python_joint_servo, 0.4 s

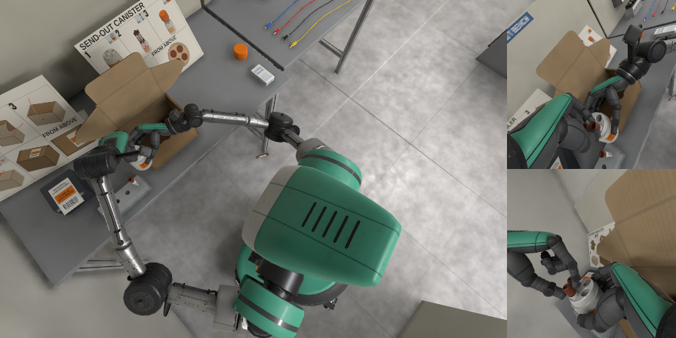R joints 67 29 -40 93 76 -41 55, 636 23 1061, -2 94 -33, 99 7 13, 55, tips 14 7 124, 21 77 125, 4 77 125, -13 74 122, -27 75 109. L joints 106 22 -57 72 80 -87 3, 616 33 1110, 1 -1 -100, -70 71 -1, 4, tips 17 -34 123, 16 -61 125, 7 -45 63, -10 -43 56, -22 -42 51. Torso joints 177. Base. Camera 166 126 1846, 14 -30 -94, -87 -49 2
right.servo_j([1.173, 0.514, -0.690, 1.623, 1.331, -0.720, 0.967])
right.gripper.move(0.055)
right.move_thumb(0.014, 0.007, 0.124)
right.move_index(0.021, 0.077, 0.125)
right.move_middle(0.004, 0.077, 0.125)
right.move_ring(-0.013, 0.074, 0.122)
right.move_little(-0.027, 0.075, 0.109)
left.servo_j([1.854, 0.379, -0.993, 1.253, 1.396, -1.511, 0.051])
left.gripper.move(0.004)
left.move_thumb(0.017, -0.034, 0.123)
left.move_index(0.016, -0.061, 0.125)
left.move_middle(0.007, -0.045, 0.063)
left.move_ring(-0.010, -0.043, 0.056)
left.move_little(-0.022, -0.042, 0.051)
torso.move(0.177)
base.move(0.000, 0.000, 0.000)

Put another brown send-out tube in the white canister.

right.servo_j([1.173, 0.514, -0.690, 1.623, 1.330, -0.720, 0.968])
right.gripper.move(0.040)
right.move_thumb(0.016, 0.044, 0.117)
right.move_index(0.021, 0.057, 0.122)
right.move_middle(0.004, 0.069, 0.123)
right.move_ring(-0.013, 0.068, 0.121)
right.move_little(-0.027, 0.074, 0.109)
left.gripper.move(0.009)
left.move_thumb(0.016, -0.030, 0.124)
left.move_index(0.016, -0.064, 0.125)
left.move_little(-0.021, -0.042, 0.051)
